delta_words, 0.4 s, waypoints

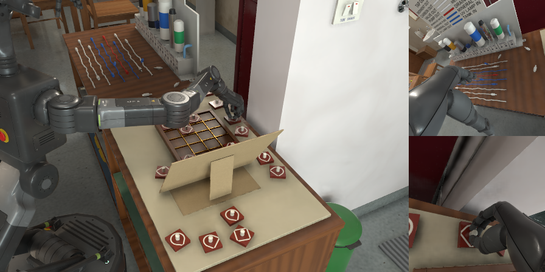R 127 885 1288, 0 100 0, 100 0 7, 5, tips 15 36 124, 24 58 125, 7 56 125, -10 41 59, -21 40 53. L -538 512 1482, 0 100 0, -52 0 -86, 96, tips 15 12 123, 21 -106 124, 4 -106 125, -13 -107 122, -28 -104 102. Base. Camera 926, 1 61 79, 100 -1 0

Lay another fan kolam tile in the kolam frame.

R left 2 up 22 near 1 tipright 1 close 5t501511496i499494498m500496498r500502497l500501499 L right 0 tipaway 0 B500500500
